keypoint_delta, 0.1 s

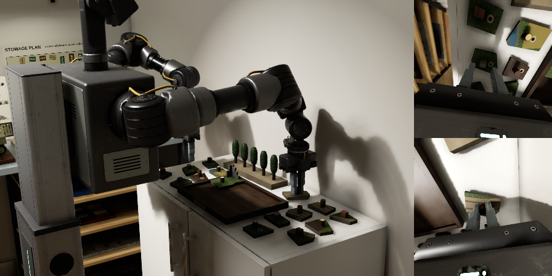R 267 650 1633, 0 100 0, 89 0 46, 14. L -82 623 1920, 0 100 1, 43 0 -90, 36. Base. Camera 1481, -1 28 96, 100 3 0

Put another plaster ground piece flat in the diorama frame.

R473473508512499508489499491 L500500500 B500500500
